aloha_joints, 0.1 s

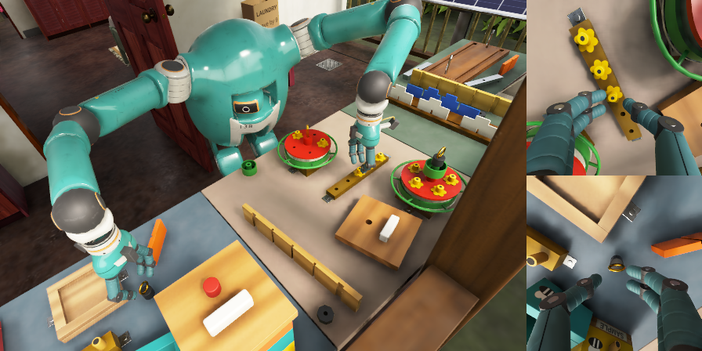R joints 107 84 -75 64 99 -91 -134, 585 -489 72, 3 0 -100, -76 65 -2, 34, tips 0 -26 146, 12 25 146, -12 25 146. L joints 133 60 -101 96 -70 76 42, 533 137 56, -1 0 -100, 96 -29 -1, 23, tips 0 21 146, 12 -19 147, -12 -19 147. Torso joints 376. Base. Camera 996 -331 654, -67 25 -70, 44 89 -10
[2.321, 1.045, -1.765, 1.676, -1.214, 1.334, 0.734, 0.18, 0.000, 0.021, 0.146, 0.012, -0.019, 0.147, -0.012, -0.019, 0.147, 1.863, 1.460, -1.306, 1.125, 1.729, -1.592, -2.336, 0.27, 0.000, -0.026, 0.146, 0.012, 0.025, 0.146, -0.012, 0.025, 0.146, 0.376, 0.000, 0.000, 0.000]

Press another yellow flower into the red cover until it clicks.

[2.304, 1.041, -1.765, 1.679, -1.229, 1.320, 0.704, 0.18, 0.000, 0.021, 0.145, 0.012, -0.019, 0.147, -0.012, -0.020, 0.147, 1.862, 1.459, -1.306, 1.123, 1.729, -1.592, -2.336, 0.27, 0.000, -0.026, 0.146, 0.012, 0.025, 0.146, -0.012, 0.025, 0.146, 0.376, 0.000, 0.000, 0.000]
